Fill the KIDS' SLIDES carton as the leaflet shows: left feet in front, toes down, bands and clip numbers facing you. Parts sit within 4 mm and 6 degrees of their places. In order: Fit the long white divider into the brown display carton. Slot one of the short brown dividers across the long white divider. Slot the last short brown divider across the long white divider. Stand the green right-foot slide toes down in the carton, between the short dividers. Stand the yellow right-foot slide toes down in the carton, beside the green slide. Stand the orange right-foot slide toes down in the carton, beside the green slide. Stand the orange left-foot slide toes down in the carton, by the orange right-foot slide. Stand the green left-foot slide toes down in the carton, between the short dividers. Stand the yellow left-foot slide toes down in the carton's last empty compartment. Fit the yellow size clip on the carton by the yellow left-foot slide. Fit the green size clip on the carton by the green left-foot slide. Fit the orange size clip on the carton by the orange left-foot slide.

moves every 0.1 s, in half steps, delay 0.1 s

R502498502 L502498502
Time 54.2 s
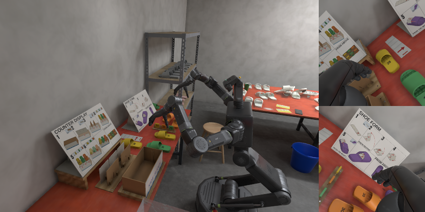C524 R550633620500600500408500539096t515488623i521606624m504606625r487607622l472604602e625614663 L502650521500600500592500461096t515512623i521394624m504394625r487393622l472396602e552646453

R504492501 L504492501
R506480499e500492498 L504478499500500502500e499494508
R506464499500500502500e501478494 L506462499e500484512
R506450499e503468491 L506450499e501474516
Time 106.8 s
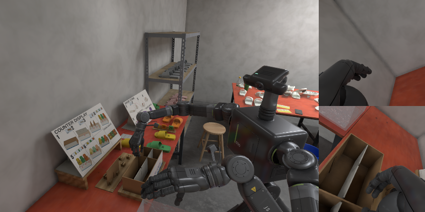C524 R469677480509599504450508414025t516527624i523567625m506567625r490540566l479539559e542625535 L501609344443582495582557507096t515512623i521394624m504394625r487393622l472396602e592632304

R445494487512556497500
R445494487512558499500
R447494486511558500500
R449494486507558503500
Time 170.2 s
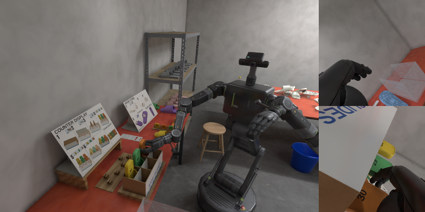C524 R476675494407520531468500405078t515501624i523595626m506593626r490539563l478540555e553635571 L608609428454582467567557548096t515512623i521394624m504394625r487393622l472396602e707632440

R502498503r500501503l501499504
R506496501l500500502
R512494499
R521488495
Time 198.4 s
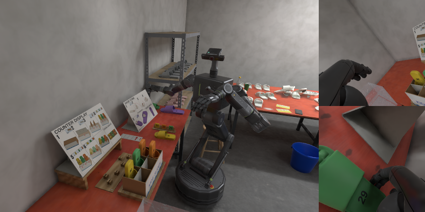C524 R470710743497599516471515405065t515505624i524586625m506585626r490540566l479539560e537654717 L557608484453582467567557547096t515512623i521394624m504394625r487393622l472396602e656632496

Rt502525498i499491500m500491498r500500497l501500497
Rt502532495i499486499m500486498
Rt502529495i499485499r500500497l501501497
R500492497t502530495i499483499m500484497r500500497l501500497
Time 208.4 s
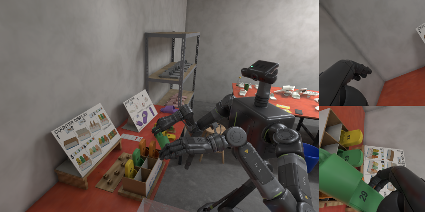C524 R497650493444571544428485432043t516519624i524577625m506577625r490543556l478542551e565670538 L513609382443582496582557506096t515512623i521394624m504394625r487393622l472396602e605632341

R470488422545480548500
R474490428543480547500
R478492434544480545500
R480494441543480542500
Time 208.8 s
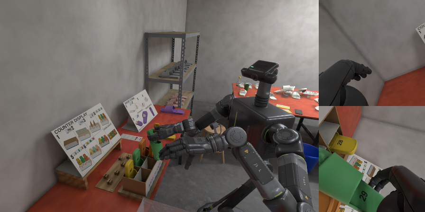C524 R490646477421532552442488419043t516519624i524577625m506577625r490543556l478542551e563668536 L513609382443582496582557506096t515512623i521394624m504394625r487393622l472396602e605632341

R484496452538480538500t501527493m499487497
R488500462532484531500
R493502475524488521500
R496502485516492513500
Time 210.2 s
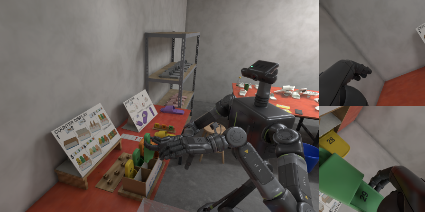C524 R486645465410491543456500410043t514519624i524577625m506577626r490540557l478542551e561667537 L513609382443582496582557506096t515512623i521394624m504394625r487393622l472396602e605632341

hold
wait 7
R502496505
hold
R502496505
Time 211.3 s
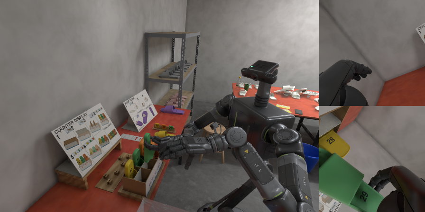C524 R486645465410491543456500410043t514519624i524577625m506577626r490538558l478542551e561667537 L513609382443582496582557506096t515512623i521394624m504394625r487393622l472396602e605632341

hold
hold
R503508503
R502520505497500501500
R502536505497500503500
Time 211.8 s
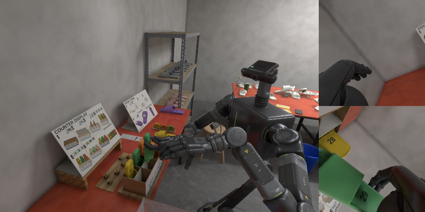C524 R486647465410492543456500410043t514519624i524577625m506577626r490538558l478542551e562667538 L513609382443582496582557506096t515512623i521394624m504394625r487393622l472396602e605632341

R500548504
R500562504498502504500e517516505
R500568504
R500574504
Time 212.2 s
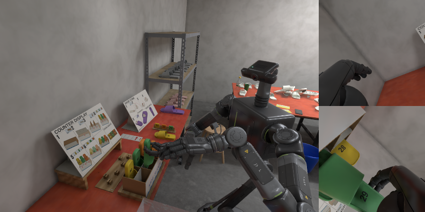C524 R486659466411490544456497410043t514519624i524577625m506577626r490538558l478542551e566671538 L513609382443582496582557506096t515512623i521394624m504394625r487393622l472396602e605632341

R501572503
R501568503
R501558503
R499540502
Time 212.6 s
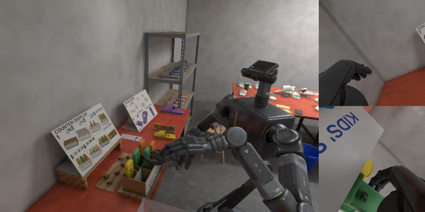C524 R485673466411490544456497410043t514519624i524577625m506577626r490538558l478542551e571675538 L513609382443582496582557506096t515512623i521394624m504394625r487393622l472396602e605632341

R501526503500498500500
R501514503
R501506503
hold
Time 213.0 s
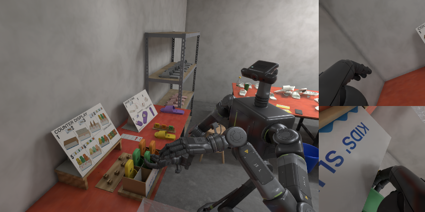C524 R485677466411490544456497410043t514519624i524577625m506577626r490538558l478542551e572675537 L513609382443582496582557506096t515512623i521394624m504394625r487393622l472396602e605632341

hold
R501500503t502521496i499489498m500490498
Rt500507499i500496499m500496499
Rt500499500i500501500m500501500
Ri500501500
Rt500499500i500502500m500502500
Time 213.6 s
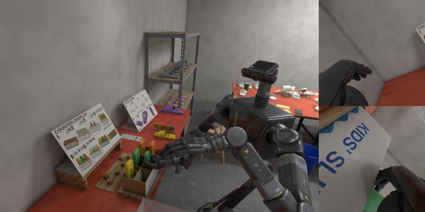C524 R485677466411490544456497410048t514516624i524579625m506579626r490538558l478542551e572675537 L513609382443582496582557506096t515512623i521394624m504394625r487393622l472396602e605632341

R501498503t500499500i500502500m500502500
Rt501495500i500505500m500505500r500500501l500499501
Rt501489500i500511500m500511499r500500502
Rt502484500i500514500m501513499r500501505l501498505
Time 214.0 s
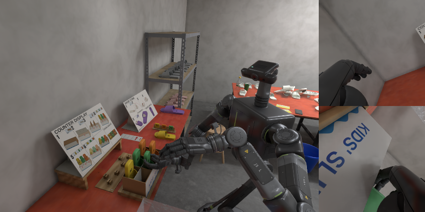C524 R485677466411490544456498410060t514510624i524585625m506585626r490537559l478541551e572675537 L513609382443582496582557506096t515512623i521394624m504394625r487393622l472396602e605632341

Rt501490500i500508500m501508499r500501504l500499504
Rt500496500i500502500l501498506
Rt500501500i500498500r500502503l500499504
Rl500499504
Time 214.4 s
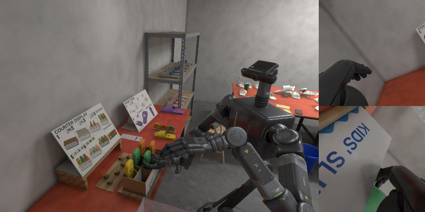C524 R485677466411490544456498410077t515501624i524593625m506593625r490539564l479539558e572675537 L513609382443582496582557506096t515512623i521394624m504394625r487393622l472396602e605632341

R506498501l500500502
R512496498
R524496491
R534494486
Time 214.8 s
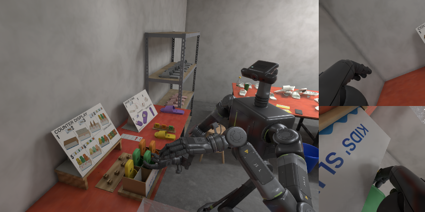C524 R487677465411490544456497410076t515501624i524592625m507593625r490540566l479539559e572676537 L513609382443582496582557506096t515512623i521394624m504394625r487393622l472396602e605632341

R548496490497494501500
R558498501496486500500e519504537
R562502522491476496500e522492575
R564506543485466489500e528478608
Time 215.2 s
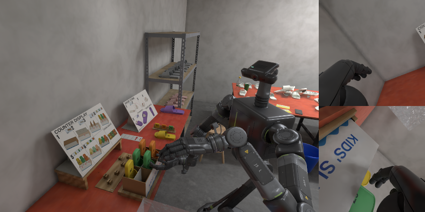C524 R498677464407492535465495406076t515501624i524592625m507593625r490540566l479539559e576677544 L513609381443582496582557506096t515512623i521394624m504394625r487393622l472396602e605632341

R564510564480460481500e534458634
R561512576475458472500
R553510579470466459500
R546508576467478451500
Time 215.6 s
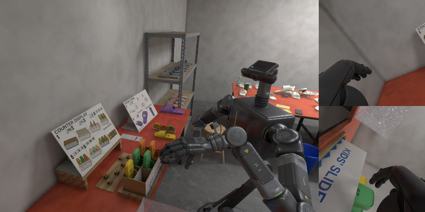C524 R511680477401515508489482402076t515501624i524592625m507593625r490540566l479539559e584666571 L514609382443582496582557506096t515512623i521394624m504394625r487393622l472396602e605632341

R537508570466492446500
R531510564467502445500
R523510558467512445500
R517510557466520446500
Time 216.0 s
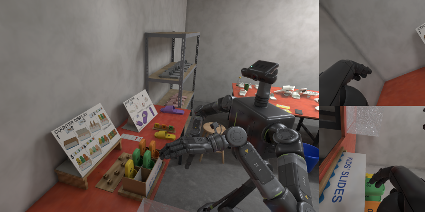C524 R518684490415553499479465409076t515501624i524592625m507593625r490540566l479539559e590652586 L514609382443582496582557506096t515512623i521394624m504394625r487393622l472396602e605632341

R511510555468528447500
R508510551469532450500e504458526
R505510548470536452500
R503514549471540455500
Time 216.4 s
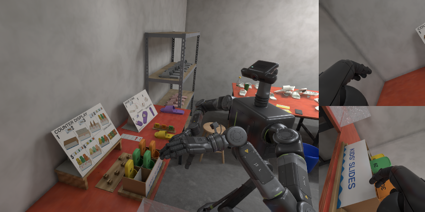C524 R521688501439579499447459426076t515501624i524592625m507593625r490540566l479539559e591644592 L514609382443582496582557506096t515512623i521394624m504394625r487393622l472396602e605632341

R500514550473544456500
R498516549474548458500
R497516549477552462500
R497516549478552465500
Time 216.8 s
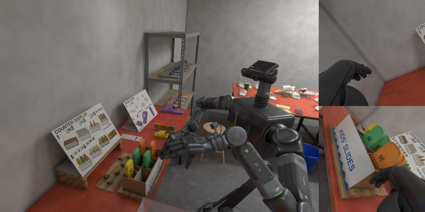C524 R522692511465594499416468457076t515501624i524592625m507593625r490540566l479539559e592641594 L514608382443582496582557506096t515512623i521394624m504394625r487393622l472396602e605632341

R495516552477554466500
R493516551480556470500
R494516554482560471500
R496514555483560473500
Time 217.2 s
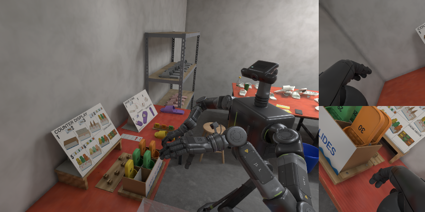C524 R521695522486599494401486498076t515501624i524592625m507593625r490540566l479539559e593641594 L514609382443582496582557506096t515512623i521394624m504394625r487393622l472396602e605632341

R497512558484562476500e496496500
R499512558487562479500
R499510563490564483500
R501508564492564483500
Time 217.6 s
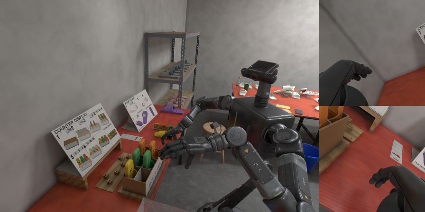C524 R521698534497599487409503542076t515501624i524592625m507593625r490540566l479539559e592640594 L514609382443582496582557506096t515512623i521394624m504394625r487393622l472396602e605632341

R503506564493566486500
R505506565494566489500
R508504569496566494500
R509502571500568496500
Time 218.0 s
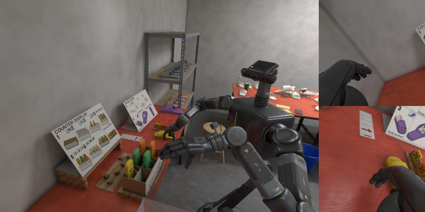C524 R522700548497598483439512579076t515501624i524592625m507593625r490540566l479539559e593641594 L514609382443582496582557506096t515512623i521394624m504394625r487393622l472396602e605632341

R510498572503568499500
R512496573506566502500e500498500
R513494575508568506500e501494503
R515492572510566507500
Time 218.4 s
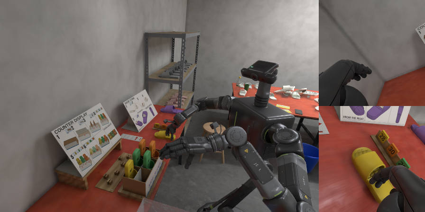C524 R524699563489599489483509598076t515501624i524592625m507593625r490540566l479539559e593640594 L514608382443582496582557506096t515512623i521394624m504394625r487393622l472396602e605632341

R516490570512562507500
R514490563511554509500
R512490549511542509500
R509492534508530506500
